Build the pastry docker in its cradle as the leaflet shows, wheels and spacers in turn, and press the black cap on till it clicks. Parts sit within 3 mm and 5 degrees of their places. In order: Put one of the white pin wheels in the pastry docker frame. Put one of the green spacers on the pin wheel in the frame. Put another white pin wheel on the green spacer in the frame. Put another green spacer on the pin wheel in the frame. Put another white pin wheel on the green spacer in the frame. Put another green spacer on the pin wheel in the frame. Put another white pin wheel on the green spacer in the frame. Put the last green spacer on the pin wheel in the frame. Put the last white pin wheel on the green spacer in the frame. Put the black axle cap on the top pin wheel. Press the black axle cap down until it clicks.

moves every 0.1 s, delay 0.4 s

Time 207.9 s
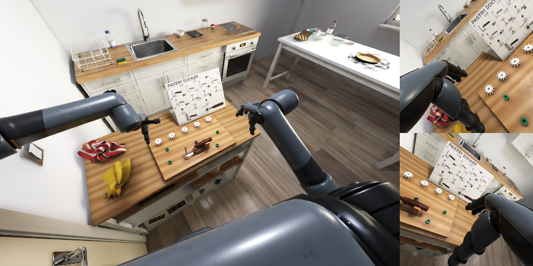C552 R554626361501600500471500596096t517487622i529606624m506607625r482607621e592611260 L439634356500600500528500404096t517513622i529394624m506393625r482393621e388554271

hold
Rm500498500
Rm500481499r501490501
Rm500456486r504458495
Ri500499500m500444464r505436468
Rm500456457r504446448
Rm500480467r501474453
Rr500496474
Rm500498493r500500492
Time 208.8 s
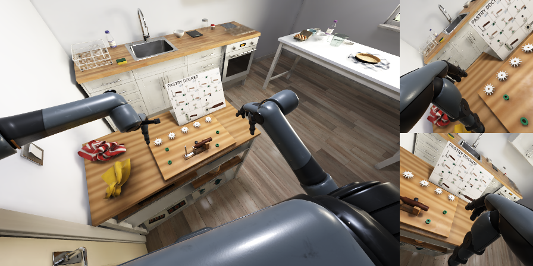C552 R554626361501600500471500596087t517487622i529606624m506576618r484581621e592611260 L439634356500600500528500404096t517513622i529394624m506393625r482393621e388554271

Ri500499501m500499496r500500497
R497499505t500506502i499489502 L499495504
R493496512500501501500t500511502i498483502 L496488510
R486493524499502503500t500512501i499486500 L493478518
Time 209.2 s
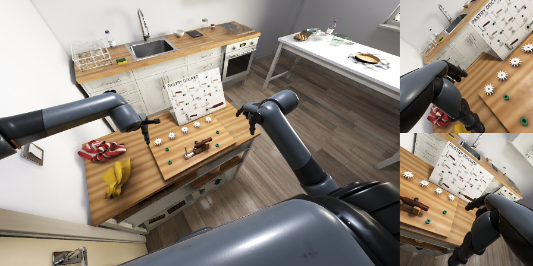C552 R554626361501600500471500596071t517487622i529605624m506544579r487540569e592611260 L439634356500600500528500404096t517513622i529394624m506393625r482393621e388554271

R480491535499503504500t500511500i499490499 L490469526
R476490542499503504500t500510500i500498500 L487463531
R474489545499503505500i500499500 L484460531
R474488543499503505500t500510501i499489500m500500498r500500499 L483458527
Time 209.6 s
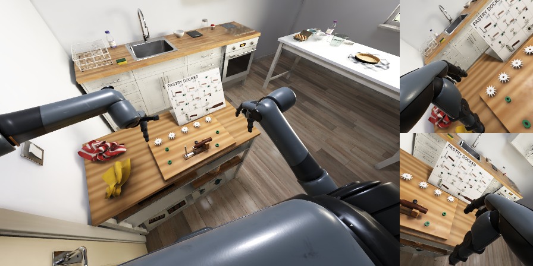C552 R552625364500600500472500596057t517494624i528592626m506543576r487540567e591611263 L438631359500600500528500404096t517513622i529394624m506393625r482393621e388553272

R475487542499504505500t500501500i500498500m500500499r500501500 L482456524
R475487542499504505500t500502500i500498500 L480455521
R475488543499504505500 L479456518
R475489543499504504500 L478456516
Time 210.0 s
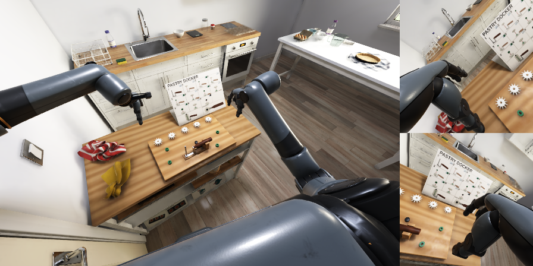C552 R542620382492600498477500597043t517506624i527587625m506543575r487540567e584609281 L433615371500600500528500404096t517513622i529394623m506393625r482393621e390548274

R474489544500503504500t500502500i500495500r500499500 L476456514
R474488544500503505500t501514499i499483498m500500498r500500497 L475455513
R475488542500504505500t500499500i500501500m500500501r500499500 L475455512
R480490535500504504500t500498500 L476455510
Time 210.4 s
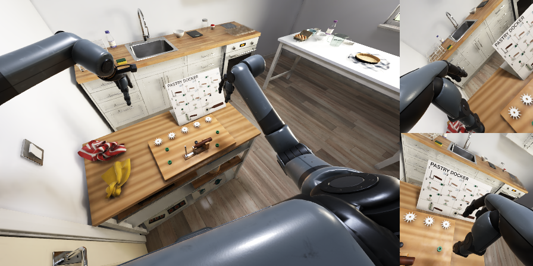C552 R532615401485599495482502598038t517509624i527583625m506543574r487541567e573602299 L424596381500600500528500404096t517513622i529394623m506393625r482393621e392542276

R486493525500503503500 L476455510
R492496514 L480462509
L487473506
L492485503
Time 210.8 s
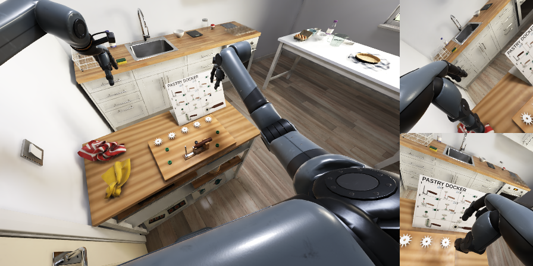C552 R521610419478597495487503599029t517514624i526576625m506543574r487540566e561591313 L414576386500600500528500404096t517513622i529394623m506393625r482393621e395537277

R501500500 L497494501
L499499500
hold
hold
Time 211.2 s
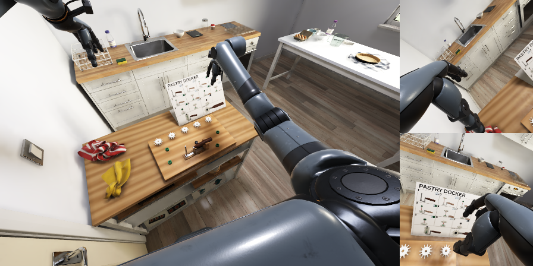C552 R518609425476597495489503599037t517510624i527583625m506543575r487540567e554584319 L406562390501600500528500404096t517513622i529394623m506393625r482393621e399532280

hold
hold
R501503499 L501502499
R501507500e501507500 L501506500e500507500
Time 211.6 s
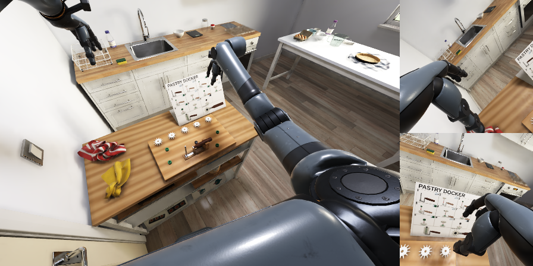C552 R518609425476597495489502599037t517510624i527583625m506543575r487540567e554584319 L406562390500600500528500404096t517513622i529394623m506393625r482393621e400531281

R500511500e501512500 L500511500e501512501
R500514500e500516500 L499515500e501516500
R500518500e500519500 L499518500e500518500
R500523500e500522500 L500523500e500522500
R500525500e500523499 L500525500e499524500
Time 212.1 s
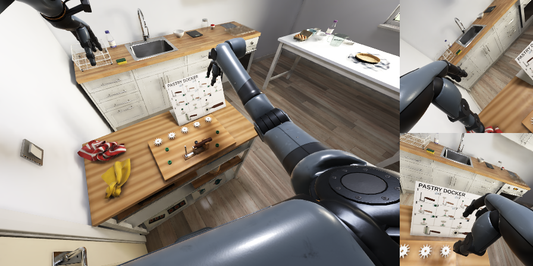C552 R518609425476597495489502599037t517510624i527583625m506543575r487540567e554584319 L406562390500600500528500404096t517513622i529394623m506393625r482393621e400531281

R500526500e500523499 L500526500e498524500
R500524500e500522499 L501524499e499522500
R500523499e500522500 L500523499e499522500
R500519500e500521500 L500519500e500520500
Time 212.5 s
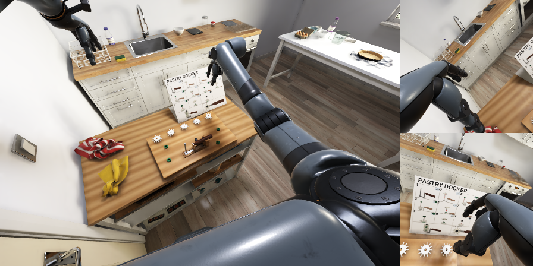C552 R518609425476597495489502599037t517510624i527583625m506543575r487540567e555584318 L406562390500600500528500404096t517513622i529394623m506393625r482393621e400531281

R500520500e500522500 L500520500e501521500
R500522500e500523500 L501522500e500522500
R500524499e500523499 L501524500e500523500
R500522499e500522499 L500522500e500522500
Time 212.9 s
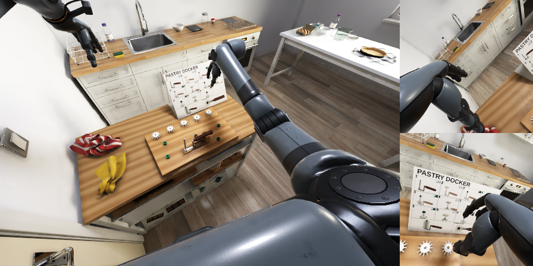C552 R518611425476597495489502599037t517510624i527583625m506543575r487540567e555585318 L406563390500600500528500404096t517513622i529394623m506393625r482393621e399532280

R500519500e500520500 L500519500e500521500
R500518500e500520500 L500519499e500520500
R500520500e500521500 L500521499e500521500
R500522500e500522500 L500521499e500522500
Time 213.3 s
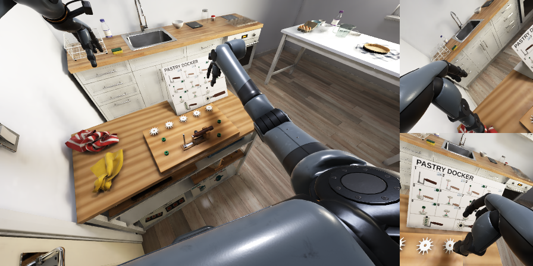C552 R518611425476597495489502599037t517510624i527583625m506543575r487540567e554585318 L406564390500600500528500404096t517513622i529394623m506393625r482393621e399532281

R500523500e500523500 L500522500e500523500
R500523500e500523500 L500523500e500523500
R500522500e500523500 L500523500e500523500
R500521499e500522500 L500521500e500522500
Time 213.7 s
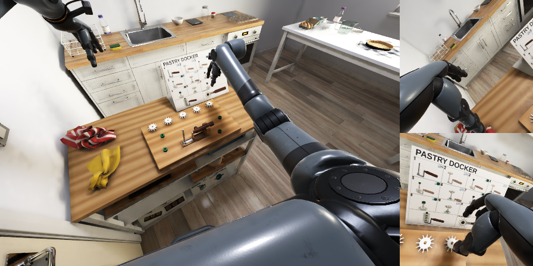C552 R518610425476597495489502599037t517510624i527583625m506543575r487540567e554585318 L406563390500600500528500404096t517513622i529394623m506393625r482393621e400532281

R500521499e500521500 L500520500e500521500
R500521500e500521500 L500520499e500520500
R500521500e500521500 L500521499e500521500
R500521500e501522500 L500521500e500522500
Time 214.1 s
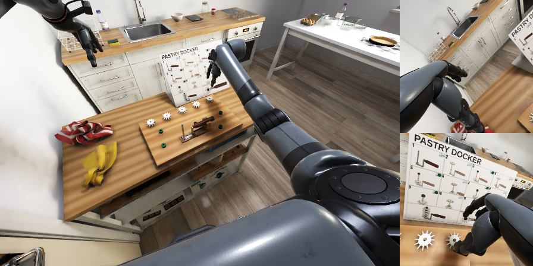C552 R518610425476597495489502599037t517510624i527583625m506543575r487540567e554585318 L406563390500600500528500404096t517513622i529394623m506393625r482393621e399532280

R500521500e501522500 L500522500e500522500
R500522500e500523500 L500522500e500522500
R500522500e500523500 L500522500e500522500
R500520499e500522500 L500519500e501522500
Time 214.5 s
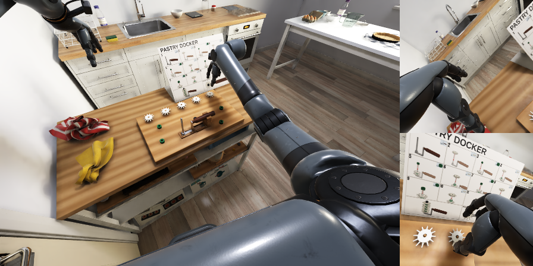C552 R518611425476597495489502599037t517510624i527583625m506543575r487540567e554585318 L406563390500600500528500404096t517513622i529394623m506393625r482393621e399532281

R500516499e500520500 L500516499e501520501
R500511500e500515500 L500512499e501515500
R500507500e500509500 L500508500e501509500
hold
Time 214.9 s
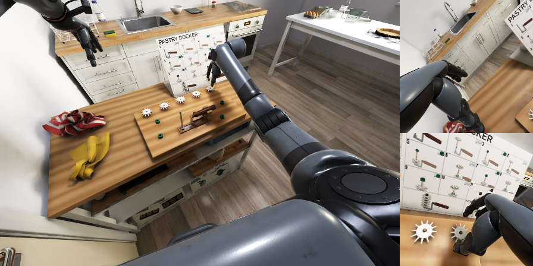C552 R518610425476597495489502599037t517510624i527583625m506543575r487540567e555584318 L406563390500600500528500404096t517513622i529394623m506393625r482393621e400532280

hold
hold
hold
hold
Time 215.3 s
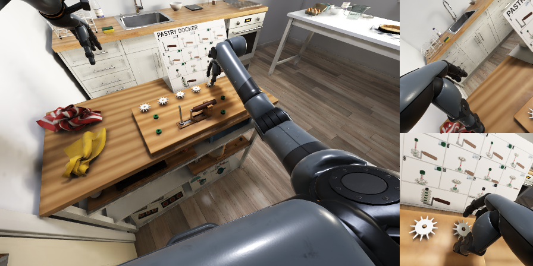C552 R518608425476597495489502599037t517510624i527583625m506543575r487540567e555584319 L406561390500600500528500404096t517513622i529394623m506393625r482393621e400531281

R501507505
R502513509
R503518511500501500500
R502518510
R502518506
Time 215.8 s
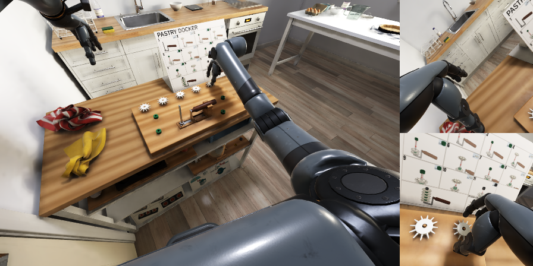C552 R518609425476597495489502599037t517510624i527583625m506543575r487540567e555584319 L406562391500600500528500404096t517513622i529394623m506393625r482393621e400531281

R501514503
R501510500
R500507500
R500504500
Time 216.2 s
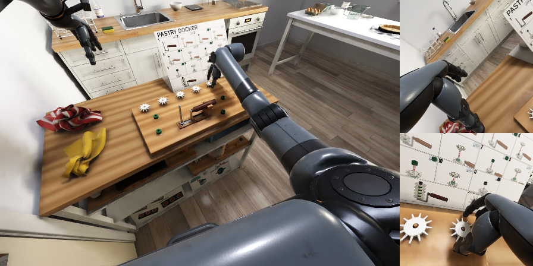C552 R519616429476597495489503599037t517510624i527583625m506543575r487540567e552582320 L406562390500600500528500404096t517513622i529394623m506393625r482393621e400531281

hold
hold
R500502499t500503500i500497500
R499500499t499508500i499492500
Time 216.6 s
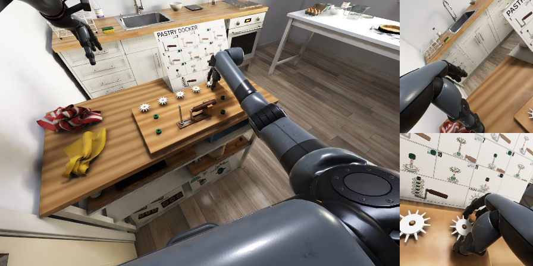C552 R519620430476597495490502599037t517509624i527583625m506543575r487540567e551582320 L406561391500600500528500404096t517513622i529394623m506393625r482393621e400531281

R499499499t500512500i499488500 L500500500
Ri499490500
R500500500
Rt500499499i500498499m500500499
Rt501503499i500494499m500500497r500500498
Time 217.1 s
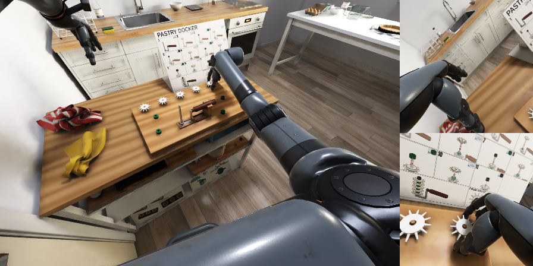C552 R519620430476597495490502599034t517511624i527580625m506543575r487540567e551582320 L406562391500600500528500404096t517513622i529394623m506393625r482393621e400531281

Rt501504499i500493498r500500497
Rt501508499i500491499m500500497
Rm500500497r500500497
R500498500t500508499m500500497r500500497
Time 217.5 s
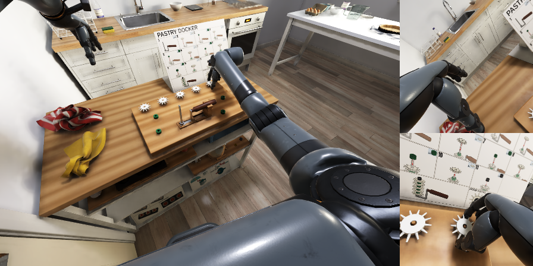C552 R519619430476597495490502599024t517517624i526573625m506543575r487540567e551582320 L406561390500600500528500404096t517513622i529394623m506393625r482393621e400531281

R500490500t500506499i499495499m500500497r500500497
R499480497t501504500i500497500m500500497r500500497
R493474487501495500500r500501498
R487472475501489499500
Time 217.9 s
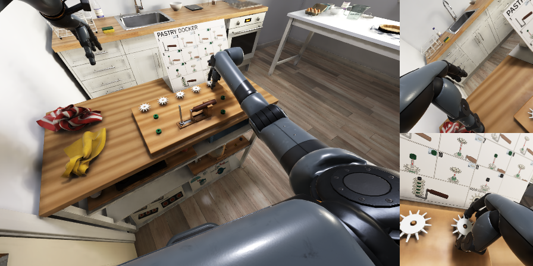C552 R519620430476597495490502599022t517518623i526569625m506544571r487540564e551582320 L406562390500600500528500404096t517513622i529394623m506393625r482393621e400531281

R481475464501485499500i500496499r500501501
R478479458501482499500
R475482455501480498500t500506499i499494498r500501500
R475482455501480498500m500501499r500501499
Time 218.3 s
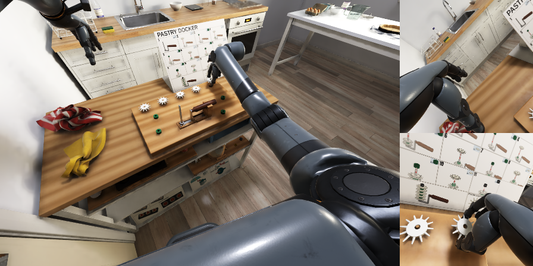C552 R518613427476597496487501599022t517518623i526570625m506544568r487540560e553583319 L406562390500600500528500404096t517513622i529394623m506393625r482393621e400531281

R475482454501480498500t501507499i500493499r500501498
R475482454500480499500t501508499i499493499m500501498r500501498
R475482455500480499500m500500498r500501498
R475482455501480498500t501508499i499492498m500500498r500501498
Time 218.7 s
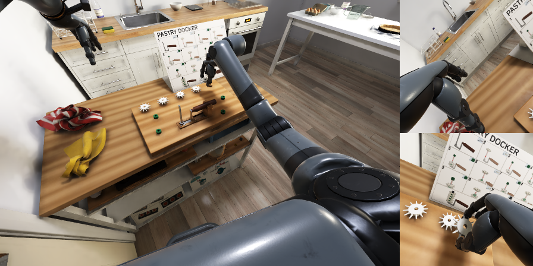C552 R509603411481598493463499593022t517518624i526570625m506544567r487541561e557590315 L406562390500600500528500404096t517513622i529394623m506393625r482393621e400531281

R474482454501480498500m500500498
R474482454500480498500
R475482455500481499500
R476482457501481499500
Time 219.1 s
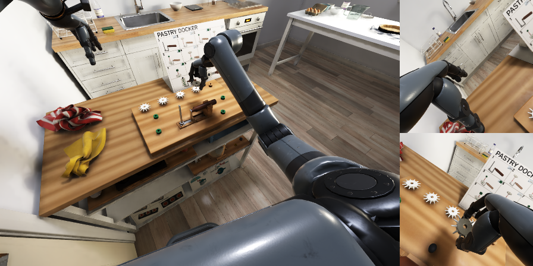C552 R498595392485598490439499579021t516519623i526569625m506545566r487543558e559594312 L406562390500600500528500404096t517513622i529394623m506393625r482393621e400531281

R481486466501485499500
R487490476500489499500
R493495487
R497498496499498500500t501506500i500496500
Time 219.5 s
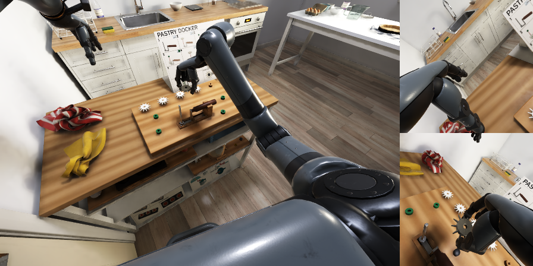C552 R487588373491599489419499559021t516519623i525568624m506545564r486543557e557595311 L406562390500600500528500404096t517513622i529394623m506393625r482393621e400531281

R500500500t501504500i500497500m500500502r500499501
Rm500500503r500499502
R500501499m500499504r500498503
R501505497
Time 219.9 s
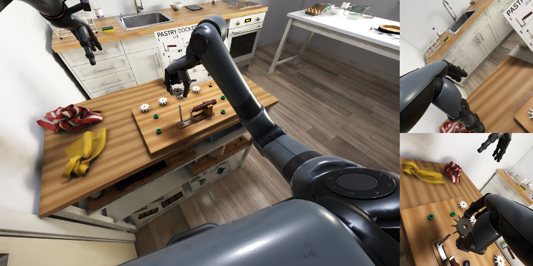C552 R481583362495599489411500545021t516519623i525568624m506545564r486543557e555594312 L406562390500600500528500404096t517513622i529394623m506393625r482393621e400531281

R502510493500500499500
R503515491500500498500
R504518490500500497500
R503517492
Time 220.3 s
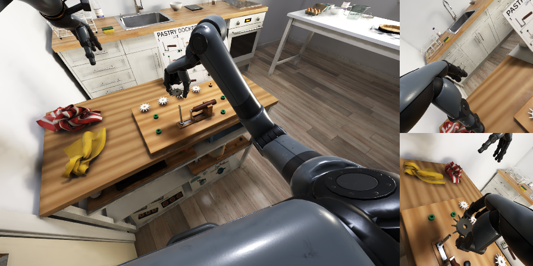C552 R481584362495599489410500545022t516518624i526569625m506544566r487542559e555594312 L406562390500600500528500404096t517513622i529394623m506393625r482393621e400531281

R501514497
R498511501
R497509503
R498507502
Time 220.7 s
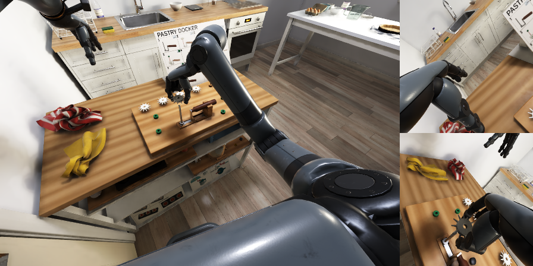C552 R482590359497599489411503545021t516518624i526569625m506544568r487541560e557598309 L406562390500600500528500404096t517513622i529394623m506393625r482393621e400531281

R499506501
hold
hold
hold
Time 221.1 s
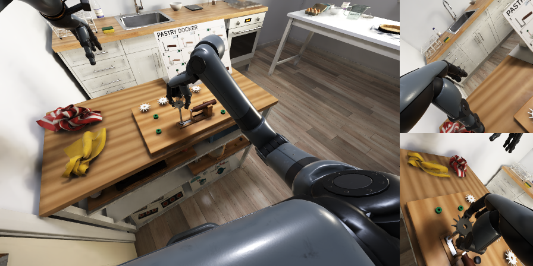C552 R482595359498599489411503545021t516518624i526569625m506544568r487541560e558600307 L406562390500600500528500404096t517513622i529394623m506393625r482393621e400531281

R501512499499500500500
R502525498496500501500
R502536499493500502500
R501540500491500503500
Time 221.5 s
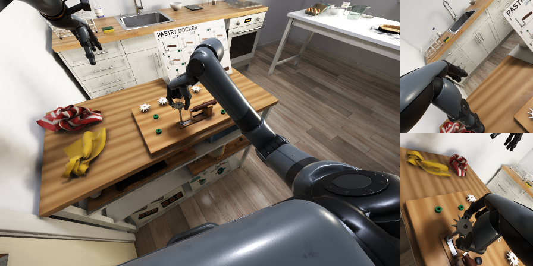C552 R481596359498599489411503545021t516518624i526569625m506544568r487541560e558600307 L406562390500600500528500404096t517513622i529394623m506393625r482393621e400531281

R500534500493500502500
R500523500m500500501r500500501
R500513500t501501500i500501500m500500502r500500502
R501505499t501495500i501508500m500500505r500499505
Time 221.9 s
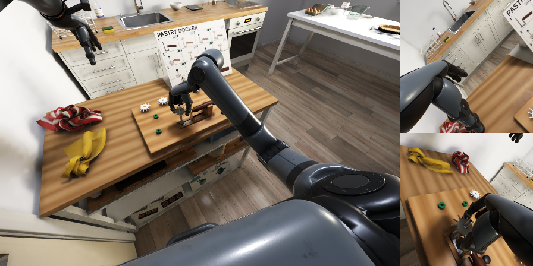C552 R482606358496599483410504544021t516518624i526569625m506544568r487541560e559604303 L406562390500600500528500404096t517513622i529394623m506393625r482393621e400531281

R501501499t500491500i501514500m500500506r500499505
R500500500t500490500i501513500r500500505
Ri501509500
Rt500497500i500503500r500500501
